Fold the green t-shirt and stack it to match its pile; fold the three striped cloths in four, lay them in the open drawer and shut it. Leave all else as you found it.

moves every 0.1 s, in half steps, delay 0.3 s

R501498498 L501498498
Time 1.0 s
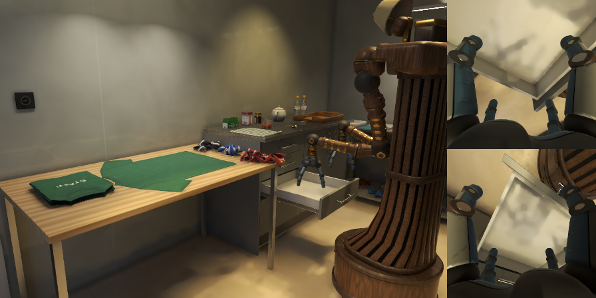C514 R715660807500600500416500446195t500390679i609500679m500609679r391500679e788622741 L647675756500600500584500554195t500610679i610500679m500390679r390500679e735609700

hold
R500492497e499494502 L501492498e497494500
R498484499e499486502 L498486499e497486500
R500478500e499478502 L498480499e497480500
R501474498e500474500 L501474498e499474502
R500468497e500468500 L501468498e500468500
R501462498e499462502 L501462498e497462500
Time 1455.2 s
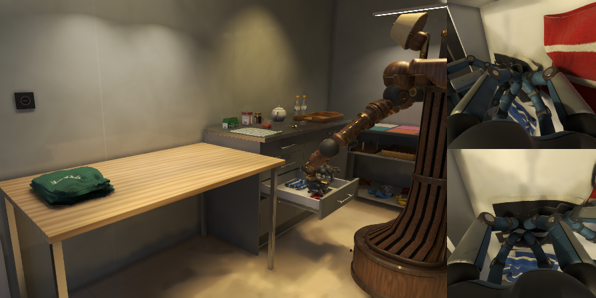C514 R690707818500600500400500499022t500478675i519500674m500519674r479500674e778588848 L678707796548572550516549414006t500514674i513501673m499488672r491504671e647600672

Rt500501500i499500500m500499500r501500500
Rt500497502i504500503m500504503r496500503
Rt500497502i504500503m500504503r495500503
Ri504500503m500504503r496500503
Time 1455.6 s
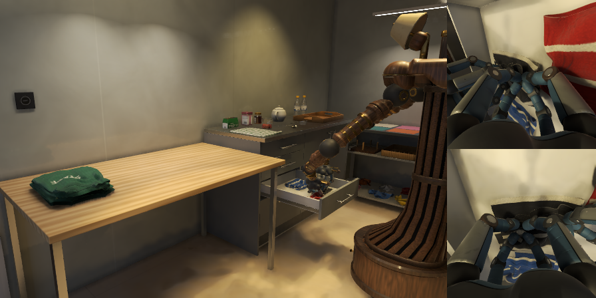C514 R690707817500600500400500499014t500482675i515500673m500516673r482500673e778588848 L678707796548572550516549414006t500514674i513501673m499488672r491504671e647600672

Rt500499501
Rt500499501i503500501m500502501r498500501
Ri502500501
R502500501t500499501m500502501r499500501
R502504501i501500501r499500501
R501506498t500499501i501500501r498500501
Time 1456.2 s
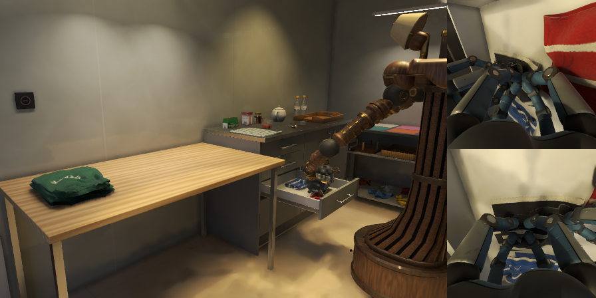C514 R690707817500600500400500499024t500478677i521500677m500521677r477500677e778588848 L678707796548572550516549414006t500514674i513501673m499488672r491504671e647600672

Rr499500500
hold
hold
R502504501
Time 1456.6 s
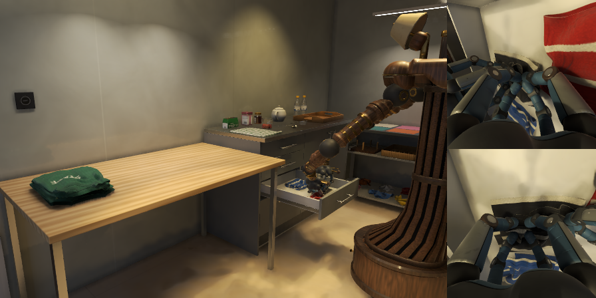C514 R690708817500600500400500499026t500477678i523500678m500523678r475500678e778588847 L678707796548572550516549414006t500514674i513501673m499488672r491504671e647600672

R502508501
Re492498497
hold
Rr499500501
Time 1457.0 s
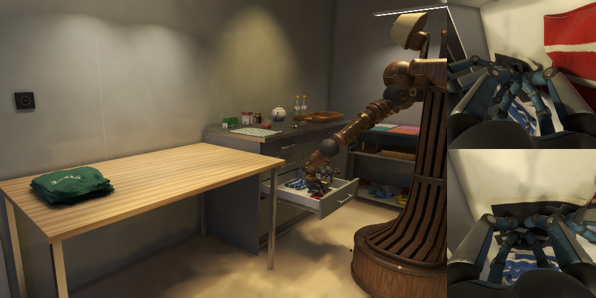C514 R690709818500600500400500499026t500477678i523500678m500523678r475500678e778589847 L678707796548572550516549414006t500514674i513501673m499488672r491504671e647600672

hold
R501500498
R501504498
R503508500
hold
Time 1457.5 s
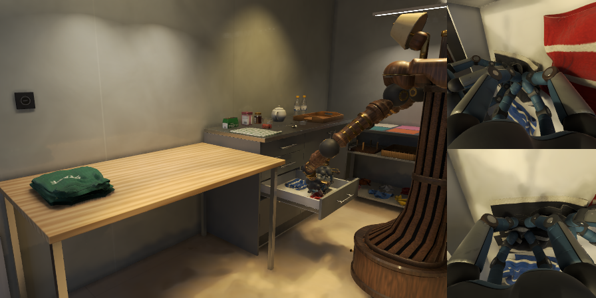C514 R690709818500600500400500499026t500477678i523500678m500523678r475500678e777588847 L678707796548572550516549414006t500514674i513501673m499488672r491504671e647600673

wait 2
R504506498t500499500i501500500m500501500
R507506497t500498500i502500500m500502500
R510506500t500492501i509500501m500508501r493500501
R510506500t500495501i505500501m500505501r497500501
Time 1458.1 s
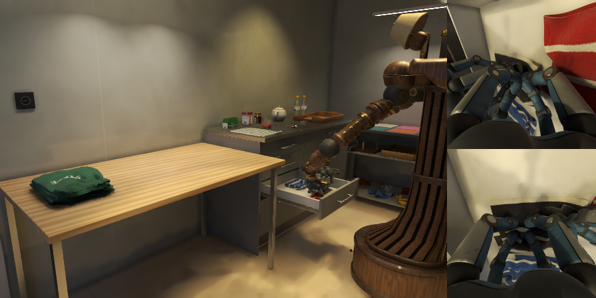C514 R690710818500600500400500499026t500477678i522500678m500523678r475500678e777588847 L678707796548572550516549414006t500514674i513501673m499488672r491504671e647600673

R511504498t500489501i511500502m500510501r490499502
R511504498t500492502i508500502m500506501r493499502
R510504500t500486502i515500502m500512501r487498502
R510504500t500492501i511500502m500508501r490498502
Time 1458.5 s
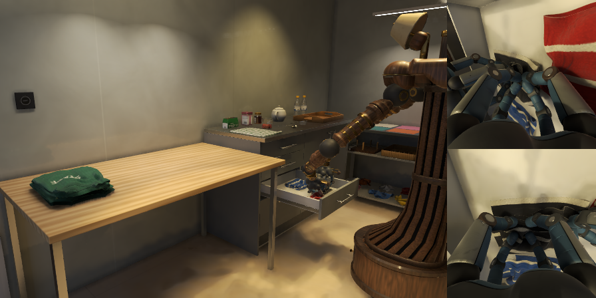C514 R691710818500600500400500499033t500474678i525500677m500527678r474501677e778589847 L678707796548572550516549414006t500514674i513501673m499488672r491504671e647600673

R510504500t500487500i516500501m500513500r485498501
R510504500t500491500m500509500r490498501
R510504500t500488501i514501501m501513500r486498501
R507502500t500490500i512501500m501513500r486499501
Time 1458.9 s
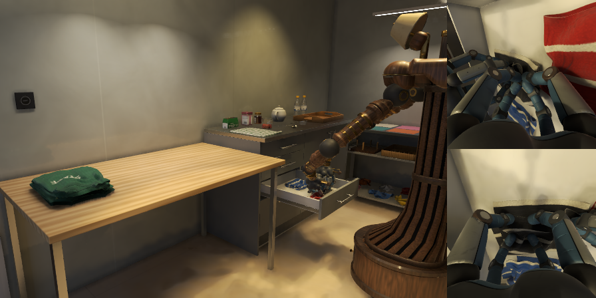C514 R693710818500600500400500498051t500464679i535499678m500535679r465501678e779589848 L678707796548572550516549414006t500514674i513501673m499488672r491504671e647600673

R509502501t500491501m501511501
R509502501t500491501i507501500m500510501r489499501
R509502501t500504499i492500498m500495499r506500499
R509502501t500517495i477500493m500480494r521500494
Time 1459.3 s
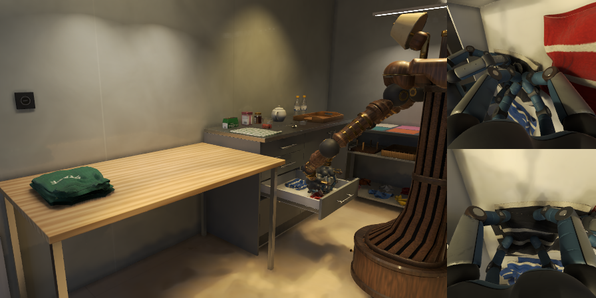C514 R694710817500600500400500498073t500454678i548500679m500546678r455500678e780589848 L678707796548572550516549414006t500514674i513501673m499488672r491504671e647600673

R510502500t500502500i499499500m500500501r500500501
R508500499i506499502m500506502r492500502
R507498500r487500504
R507498500m500509502r490500502
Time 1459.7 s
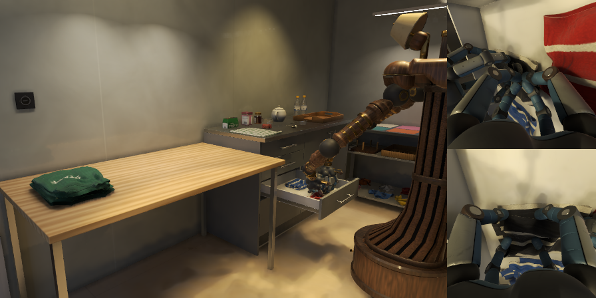C514 R696710818500600500400500499072t500454677i545501677m500545677r456500677e782589849 L678707796548572550516549414006t500514674i513501673m499488672r491504671e647600673

Rr493499501
Rm500506502r493499501
Rr497499501
hold
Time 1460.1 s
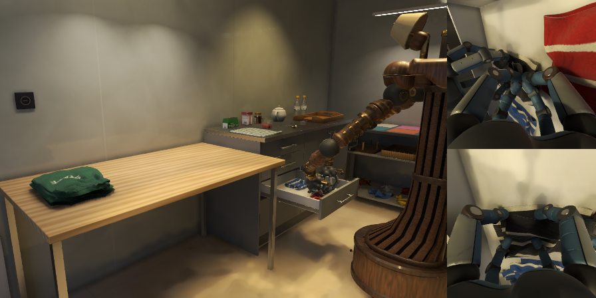C514 R697710817500600500400500499079t500450679i550500679m500549678r452501678e783589849 L678707796548572550516549414006t500514674i513501673m499488672r491504671e647600673

hold
hold
Rr500499500
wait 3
R503480500
R503460500r501500500e500478514
R502450501m500499500
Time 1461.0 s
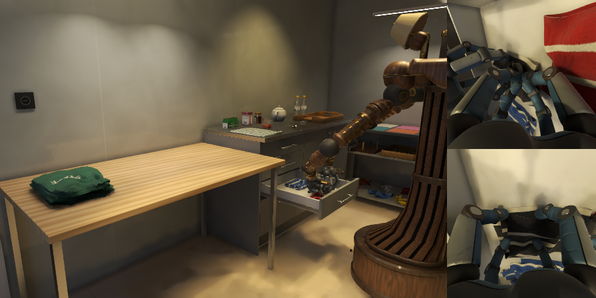C514 R697710818499600500400499499082t500449679i551500679m500551679r448500679e783589849 L678707796548572550516549414006t500514674i513501673m499488672r491504671e647600673

R502450501m500497499
R508452503498500503500 L503498500497500505500e484482518
R513454506493500507500 L503498500490500510500e472466532
R514454508491500509500 L502498501487500511500
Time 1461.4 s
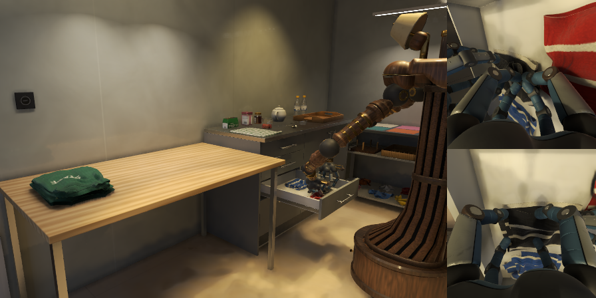C514 R698701818500600500400500499085t500449679i551500679m500554680r449500679e784585852 L678707796548572550516549414006t500514674i513501673m499488672r491504671e647600673

R515456506491500509500 L502498501487500511500
R517456507491500506500 L503498500489502512500e473460545
R517454507491500506500e538480519 L503498500489502512500
R515454506491500509500e539478518 L503498500489500512500
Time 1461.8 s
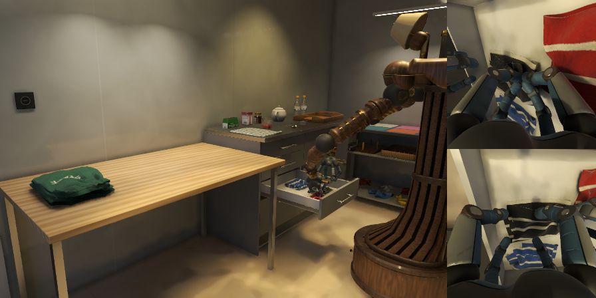C514 R700691819494600495400494499082t500449679i551500679m500551679r449500679e792581857 L678707796543578545513544411006t500514674i513501673m499488672r491504671e643594677

R515456506491500509500 L503498500487500511500
R518458506491500509500 L506500499482500514500e493474551
R520460507490500507500 L504500501478500521500e501482554
R520462507490500507500 L504498501475500524500
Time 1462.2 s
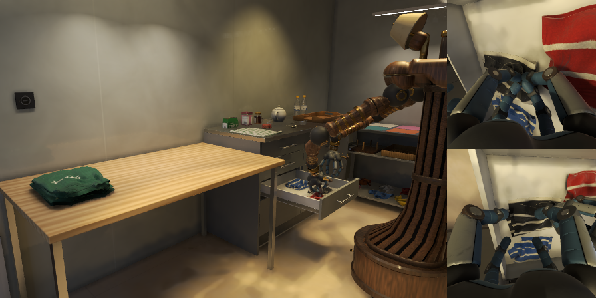C514 R703681820488599489401488499082t500449679i551500679m500551679r449500679e802576862 L678707796536585538509537407006t500514674i513501673m499488672r491504671e637585686

R518462506490500510500 L503500502475500524500r528496478
R520462507490500510500 L506502502475500524500
R520460507489500509500 L504500501475500524500
R518460506490500510500 L504500501475500524500
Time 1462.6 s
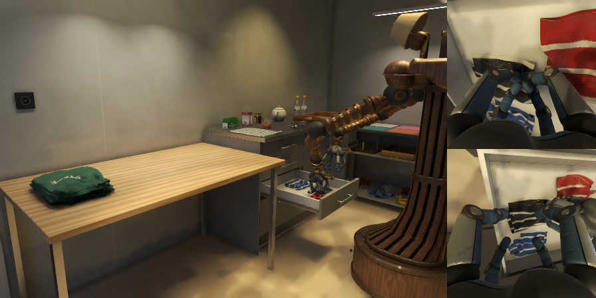C514 R707672821482597482402482500082t500449679i551500679m500551679r449500679e813573864 L678708795522595522504522403006t500514674i513501673m499488672r490504671e636579698

R518464506491500509500 L504502501478500524500
R512478501 L503500500487500515500
L501500498494500505500
hold
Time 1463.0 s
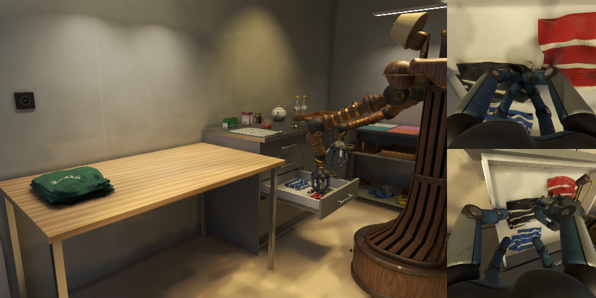C514 R711664823474593475403474502082t500449679i551500679m500551679r449500679e825572865 L678708795505600504502504400006t500514674i513501673m499488672r491504672e640576714

hold
hold
L501498498i470499477
hold
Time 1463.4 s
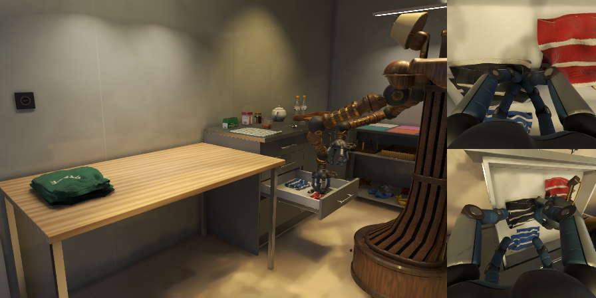C514 R711662823474593474404473502082t500449679i551500679m500551679r449500679e829571864 L678709795500600500502500400006t500514674i513501673m499488672r491504672e642575721

L500498497
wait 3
L500504497
L500506497
L501504498
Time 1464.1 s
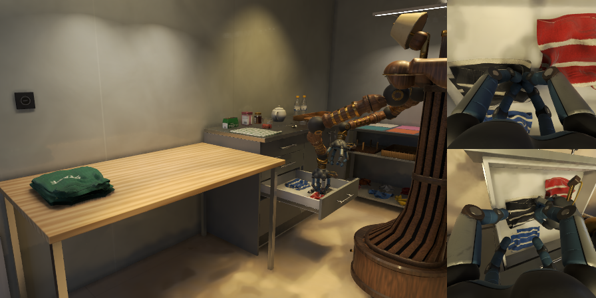C514 R712662823474593474404473502082t500449679i551500679m500551679r449500679e829571864 L678708795500600500502500400006t500514674i513501673m499488672r491504672e642575720

L500502500
hold
hold
L500504497
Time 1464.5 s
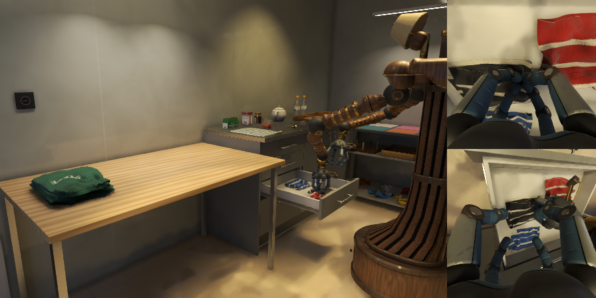C514 R712662823474593474404473502082t500449679i551500679m500551679r449500679e829571864 L678709795500600500502500400006t500514674i513501673m499488672r491504672e642576720

L500508497
hold
L502504497
hold
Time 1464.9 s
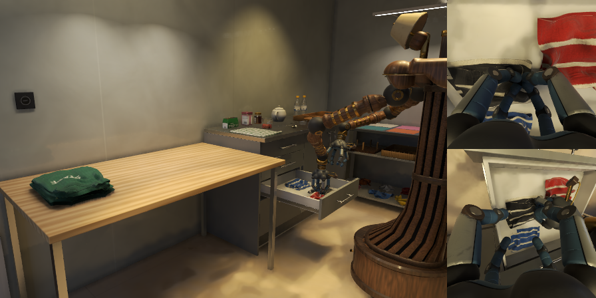C514 R712662823474593474404473502082t500449679i551500679m500551679r449500679e829571864 L678710795500600500502500400006t500514674i513501673m499488672r491504672e642576720

hold
hold
L502504497
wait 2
Lt500481487i472499479m501528479r525496480
Lt500486491i479499486m501521486r519496487
Lt500489493i482499489m501518489r515496490
Lt500493496i488499493m501512494r509496494
L503502492t500504501i502499501m501498501r495496502e500500503
L503502490t500511504i511499505m501488505r485496506e499498502
L503502492t500512505i513499506m502486506r484496507
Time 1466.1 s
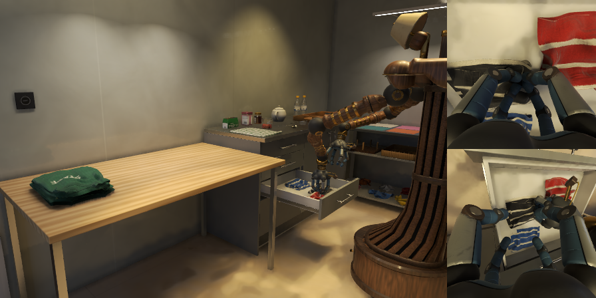C514 R712662823474593474404473502082t500449679i551500679m500551679r449500679e828571864 L678711795500600500502500400007t500514674i513501673m499488673r490504672e643576720

L502500494t500514505i517500506m501483506r481497507
L501502491t500513504i516500505m502485505r485498505
L501504491t500514503i517501504m501485504r485499503
L501504491i515502504m501487503r491500501
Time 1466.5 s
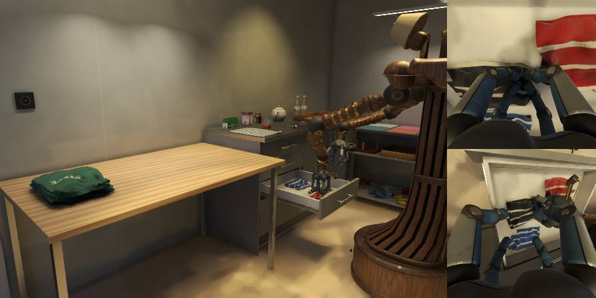C514 R712662823474593474404473502082t500449679i551500679m500551679r449500679e829571865 L678710794500600500502500400022t500521677i519499676m499479676r479500677e642576720

L501506491t500510502i516502504m501486503r490501501
L503506492t500508501i516503504m500486503r495501500
L503504492t500503500i516503504
L503506492t500498498i516504503m499487502r499501499
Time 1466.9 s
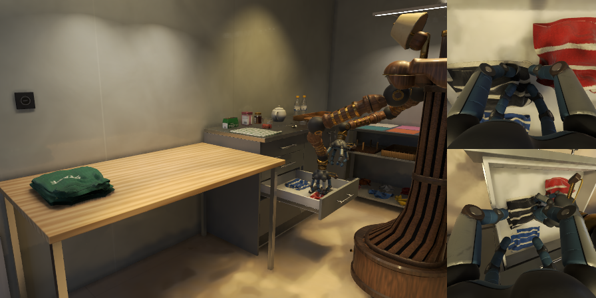C514 R712662823474593474404473502082t500449679i551500679m500551679r449500679e829571865 L678710793500600500502500400046t500535680i530498678m501469679r465499680e641575719

L503506492t500496498r502501499
L503506492t500499499i515504502m499488501r500500499
L503504492
L503504492t500501500i510504502m499492501
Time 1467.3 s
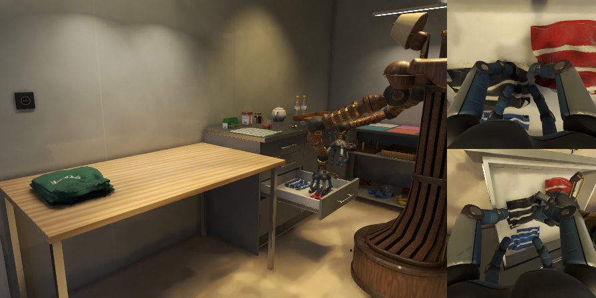C514 R711662823474593474404473502082t500449679i551500679m500551679r449500679e828571865 L678710792500600500502500400057t500538679i538499679m501462679r462500679e641575718

Li506503502m499495501
Li504503502m499498501
Li502503502m498499501
Li501503502m498500502
